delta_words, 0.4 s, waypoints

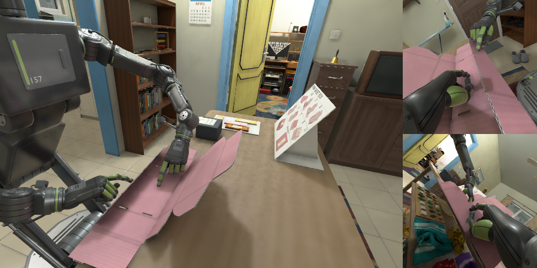R -231 459 439, 62 76 21, 59 -62 52, 0, tips 33 78 94, 30 112 119, 5 40 64, -10 38 59, -22 38 55. L -98 471 581, -18 98 -9, 15 12 98, 0, tips 33 -78 94, 28 -113 120, 5 -40 64, -9 -38 59, -22 -38 55. Base. Camera 1240, 2 45 89, 100 -5 0

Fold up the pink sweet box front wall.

R left 82 up 4 near 16 tipnear 4 ccw 6 tipleft 7t500500500i497499499m500500500r500499500l500500499 L left 4 down 13 away 5 tipaway 3 cw 1t500500500i499522506m500500500r500500500l500500500 B500500500
